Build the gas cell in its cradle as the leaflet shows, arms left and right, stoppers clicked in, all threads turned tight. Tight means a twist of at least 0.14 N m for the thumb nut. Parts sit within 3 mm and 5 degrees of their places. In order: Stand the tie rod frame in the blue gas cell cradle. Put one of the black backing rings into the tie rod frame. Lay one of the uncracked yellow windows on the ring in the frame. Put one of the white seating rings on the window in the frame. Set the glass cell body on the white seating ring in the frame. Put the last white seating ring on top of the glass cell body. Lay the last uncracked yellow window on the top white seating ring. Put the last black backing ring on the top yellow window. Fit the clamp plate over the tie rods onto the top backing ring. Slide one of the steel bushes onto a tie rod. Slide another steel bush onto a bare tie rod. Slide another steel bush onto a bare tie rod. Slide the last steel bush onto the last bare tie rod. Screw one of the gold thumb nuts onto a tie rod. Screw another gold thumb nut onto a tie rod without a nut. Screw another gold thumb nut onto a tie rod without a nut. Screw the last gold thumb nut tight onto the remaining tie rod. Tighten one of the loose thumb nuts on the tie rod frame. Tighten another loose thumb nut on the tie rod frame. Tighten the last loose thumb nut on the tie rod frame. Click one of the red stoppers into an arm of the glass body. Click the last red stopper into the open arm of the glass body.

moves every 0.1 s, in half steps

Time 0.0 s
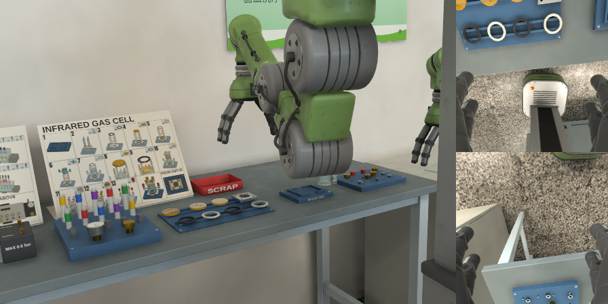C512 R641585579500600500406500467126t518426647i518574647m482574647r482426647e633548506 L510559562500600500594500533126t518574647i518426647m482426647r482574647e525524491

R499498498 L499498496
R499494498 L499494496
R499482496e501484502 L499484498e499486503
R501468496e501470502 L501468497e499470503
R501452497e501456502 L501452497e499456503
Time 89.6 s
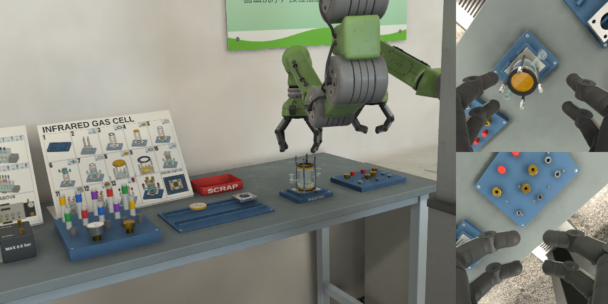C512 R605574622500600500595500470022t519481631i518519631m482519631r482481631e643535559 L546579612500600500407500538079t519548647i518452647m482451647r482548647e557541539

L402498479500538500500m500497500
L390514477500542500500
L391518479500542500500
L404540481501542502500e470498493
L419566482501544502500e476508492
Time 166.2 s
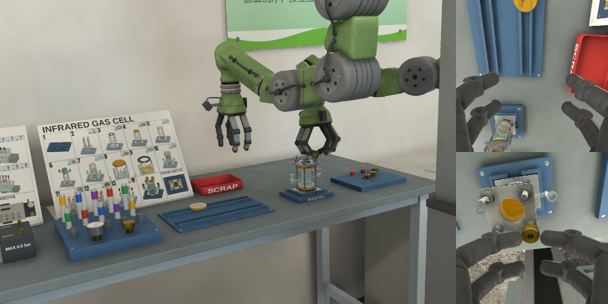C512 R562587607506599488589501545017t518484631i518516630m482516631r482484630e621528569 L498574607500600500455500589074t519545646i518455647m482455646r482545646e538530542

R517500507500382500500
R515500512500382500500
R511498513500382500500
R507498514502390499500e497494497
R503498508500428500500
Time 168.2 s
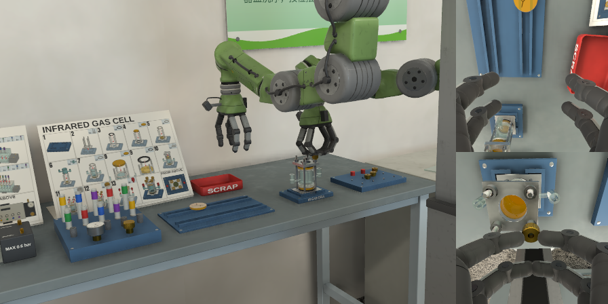C512 R561587606505599487593500537013t518485631i518514630m482506630r482494629e621530569 L498574607500600500455500589074t519545646i518455647m482455646r482545646e538531543

R486500496500620500500i500490496m500493497r500507497
R487500500500618500500t501508496i500489495m500492496r500507496
R487502505500618500500m500492495r500508495
R487502507500620500500t500509495i500488493m500491494r500509495
R491502510500620500500
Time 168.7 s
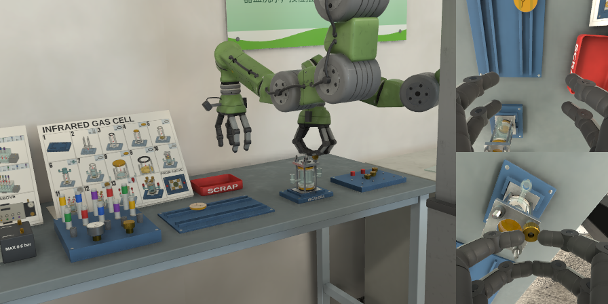C512 R557587607491599490577500436012t518486631i518514631m482506630r482494629e623539568 L498574607500600500455500589074t519545646i518455647m482455646r482545646e538531543

R494502513500618500500t500510494i500486492m500489493r500510493
R496502514500620500500
R499502515500620500500
R502502516500618500500
R505502515500618500500
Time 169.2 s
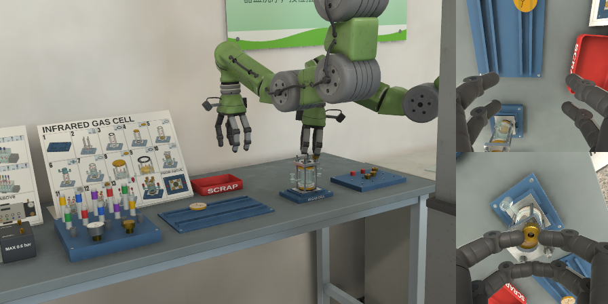C512 R555587612487599502482500402012t519486631i518514631m482505629r482494629e624545567 L498574607500600500455500589074t519545646i518455647m482455646r482545646e538531543

R509502514500620500500
R513502512500620500500
R517502511500620500500
R518502509500620500500
R518502504500618500500
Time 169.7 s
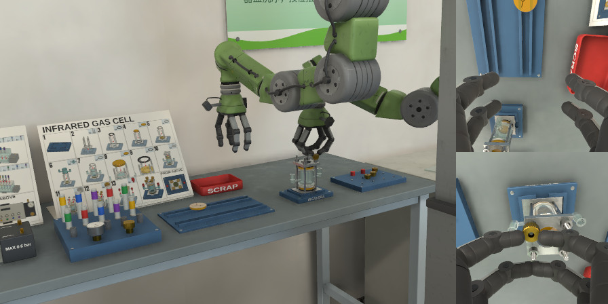C512 R558587615496599513405500468012t519486631i518514631m482505629r482494629e623548566 L498574607500600500455500589074t519545646i518455647m482455646r482545646e538531543

R522502501500618500500
R520502497499618498500
R520502495499620498500
R518502492499620498500e488490508 Le499502503
R516502486500620500500
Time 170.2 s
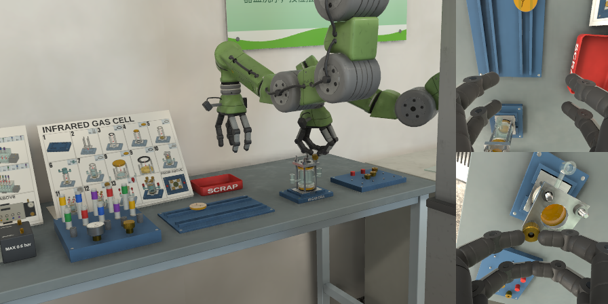C512 R563587614509599509426500568012t519486631i518514631m482505629r482494629e619548568 L499574607500600500455500589074t519545646i518455647m482455646r482545646e538531543

R513502483500618500500
R511502483499610498500
R506502487499572498500
hold
hold
